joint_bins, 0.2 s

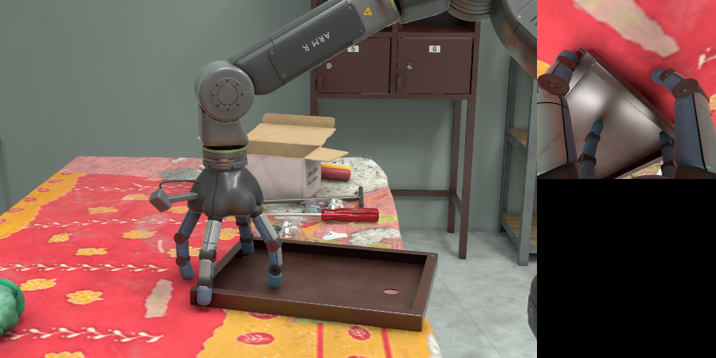R joints 38 42 44 89 148 -61 -63, 554 -58 19, 0 1 -100, -21 -98 -1, 150, tips 0 -89 145, 57 0 151, 0 93 142, -66 -1 150. Camera 420 977 431, 7 -96 -26, -100 -7 0

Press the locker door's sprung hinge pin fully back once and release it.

129 128 128 128 128 128 127 255 128 127 128 129 128 128 128 129 128 126 128 128
